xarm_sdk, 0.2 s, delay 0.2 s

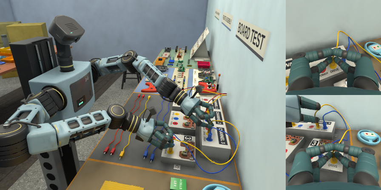R 579 -224 88, 90 15 -40, 16 -99 0, 0, tips 19 -4 109, 19 8 109, -19 9 131, -19 -8 131. L 719 -127 119, 84 -33 -43, -35 -94 3, 0, tips 19 4 109, 19 -8 109, -19 -8 131, -19 8 131. Base. Camera 612 -814 539, -21 88 -43, 97 22 -1
right.set_servo_cartesian([579.0, -223.9, 87.7, -179.7, -66.1, 9.2])
right.set_gripper_position(0)
right.move_thumb(18.6, -4.2, 109.3)
right.move_index(18.6, 8.2, 109.1)
right.move_middle(-18.6, 8.6, 130.8)
right.move_ring(-18.6, -8.3, 130.7)
left.set_servo_cartesian([719.4, -126.6, 118.6, 175.7, -64.3, -16.5])
left.set_gripper_position(0)
left.move_thumb(18.6, 4.3, 109.3)
left.move_index(18.6, -8.0, 109.2)
left.move_middle(-18.6, -8.4, 130.6)
left.move_ring(-18.6, 8.1, 130.5)
base.move(0.0, 0.0, 0.0)

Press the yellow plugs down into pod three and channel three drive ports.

right.set_servo_cartesian([579.9, -223.3, 72.4, -179.7, -66.1, 9.2])
right.move_thumb(18.6, -3.1, 107.6)
right.move_index(18.6, 5.2, 107.3)
right.move_middle(-18.6, -6.2, 123.7)
right.move_ring(-18.6, 6.3, 123.8)
left.set_servo_cartesian([720.3, -127.1, 103.3, 175.7, -64.2, -16.5])
left.move_thumb(18.6, 3.2, 107.9)
left.move_index(18.6, -5.5, 107.7)
left.move_middle(-18.6, 6.2, 123.8)
left.move_ring(-18.6, -6.7, 123.5)
base.move(0.1, -0.1, 0.0)
